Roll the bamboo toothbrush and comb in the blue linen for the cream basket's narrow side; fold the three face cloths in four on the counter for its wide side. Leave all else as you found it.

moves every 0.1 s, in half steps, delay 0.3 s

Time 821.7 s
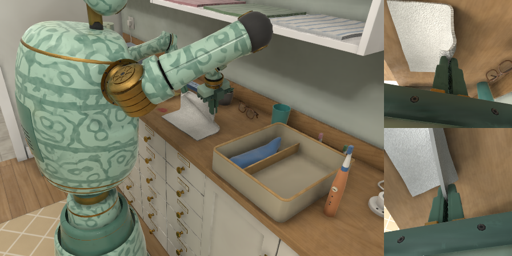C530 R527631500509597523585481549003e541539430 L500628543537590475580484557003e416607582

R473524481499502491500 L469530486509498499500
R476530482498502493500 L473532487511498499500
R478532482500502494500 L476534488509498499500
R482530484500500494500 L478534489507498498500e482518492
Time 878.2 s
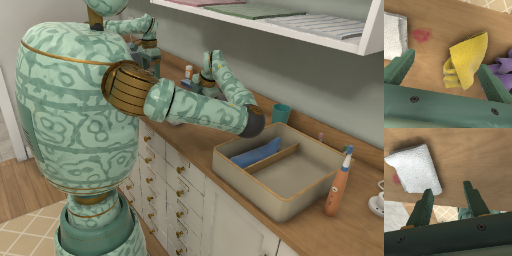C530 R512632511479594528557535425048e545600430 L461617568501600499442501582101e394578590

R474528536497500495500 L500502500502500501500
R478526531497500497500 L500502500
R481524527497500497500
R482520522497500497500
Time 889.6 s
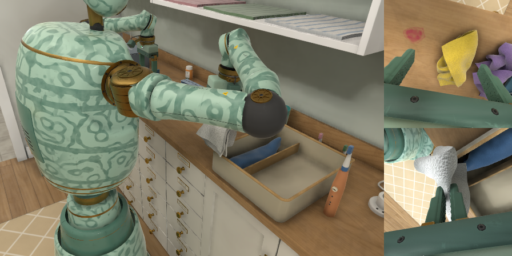C530 R532607438492600497593509534009e535568366 L460616569499600500442499582101e392576590

R522516419497486503500
R522520425495488503500
R520520437495490503500
R512514462497494501500
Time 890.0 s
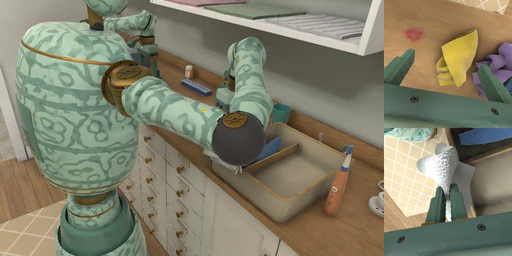C530 R536609421491600496587510548009e525572355 L460616569499600500442499582101e392576590

hold
R501502498498498499500
hold
hold
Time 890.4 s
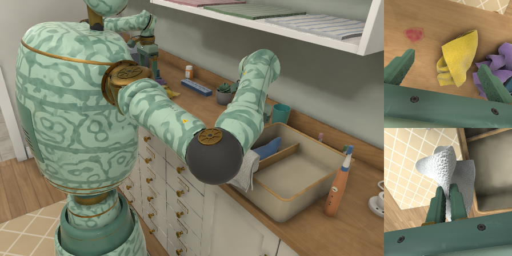C530 R539612408490599493583512554009e515575348 L460616569499600500442499582101e392576590

hold
hold
R499504502
hold
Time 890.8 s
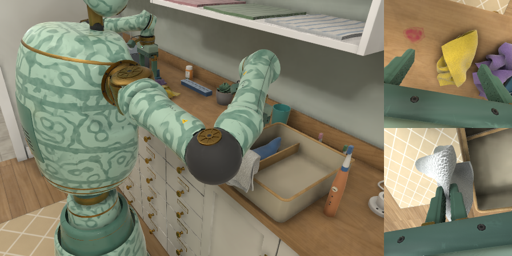C530 R540612408490599492583513554009e516574348 L460616569499600501442499582101e392576590

R501504498
R506512481499496502500
R512522468499492504500
R516528469496492505500
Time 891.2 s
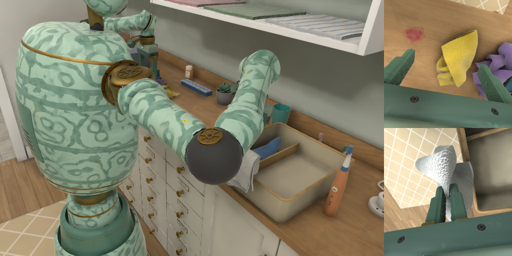C530 R540612408490599492583513554009e516574348 L460616569499600501442499582101e392576590

R519530479496496507500
R521536488494498506500
R523538495494500506500
R522526503496500505500
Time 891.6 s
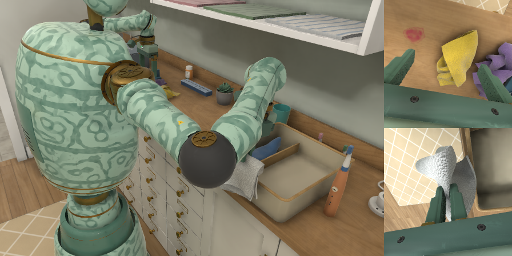C530 R542615403488599491581515557009e513575346 L460616569499600501442499582101e392576590

R520512511497498503500
R520506515
R522506518499500502500
R525510519499500504500
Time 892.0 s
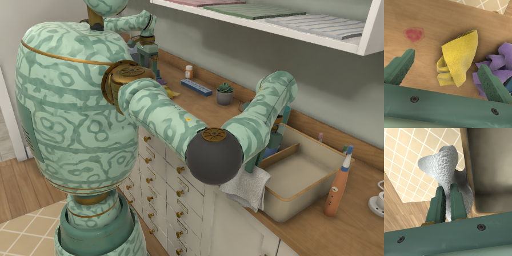C530 R548622402482598487580522556009e518574349 L460616569499600501442499582101e392576590

R527512519497500503500
R531514522497500503500
R532516525
R534520526499498502500
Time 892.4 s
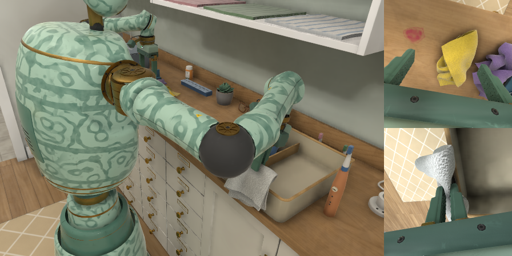C530 R552623405481597486579524556009e522574353 L460616569499600501442499582101e392576590

R534526524
R536532524
R534532526
R532530525
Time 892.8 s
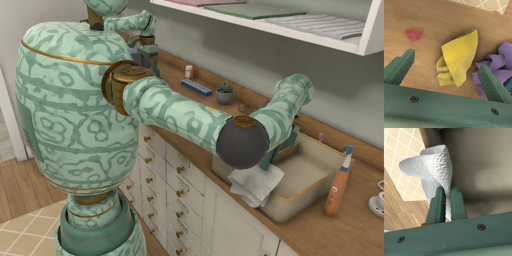C530 R560627411478596485578527556009e531575361 L460616569499600501442499582101e392576590

R531528522501500498500e524496531
R529522520
R529518520501500498500
R525516519501500498500
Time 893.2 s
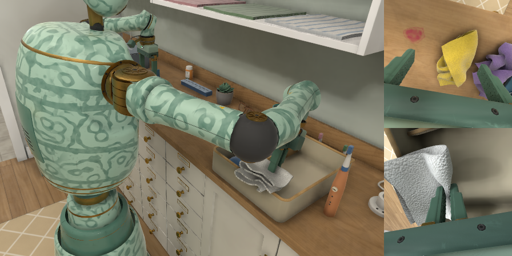C530 R568634416478596484578527556009e537575368 L460616569499600501442499582101e393577590

R522514516
R519512512
R515510511501500498500
R508508507
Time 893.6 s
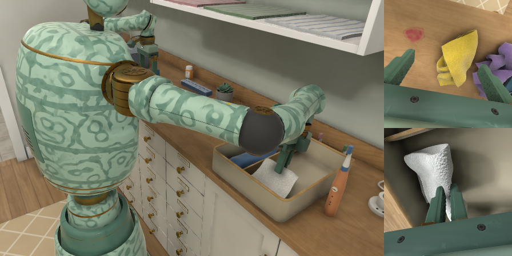C530 R574637421480597485579525556009e540576374 L460616569499600501442499582101e393577590

R503504503
hold
hold
hold
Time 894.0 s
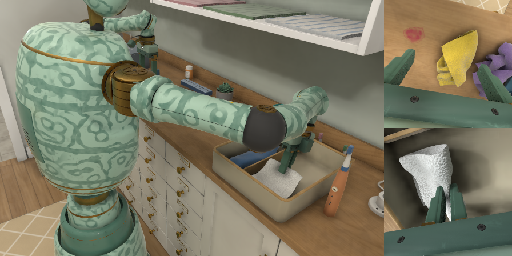C530 R577639423480597485579525556009e542577376 L460616569499600501442499582101e393577590

R505504504
R513506511502500501500
R518508514503500499500
R520508515501500496500
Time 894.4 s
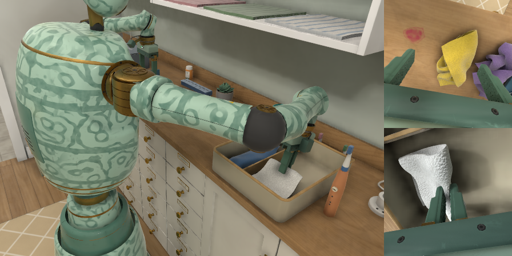C530 R577639423481597485579524556009e542577376 L460616569499600501442499582101e393577590

R524508516501500496500
R529510520503498497500
R532512523503498497500
R534512526502500494500
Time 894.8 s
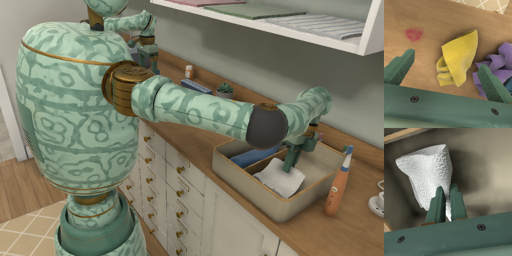C530 R582641426482597487580523556009e544577381 L460616569499600501442499582101e393577590

R536514526502500494500
R536514526504500495500
R536514526506500494500
R536512524507500490500
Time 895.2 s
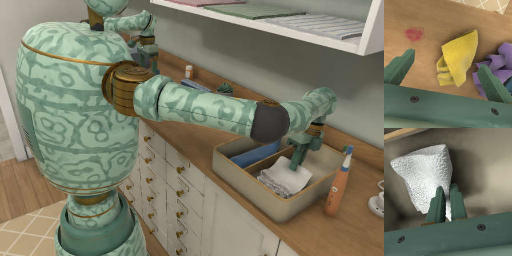C530 R590643432484598488580520556009e547579389 L460616569499600501442499582101e393577590

R534512524506498489500
R531512522505498491500
R527510519505500491500
R524510516504500493500
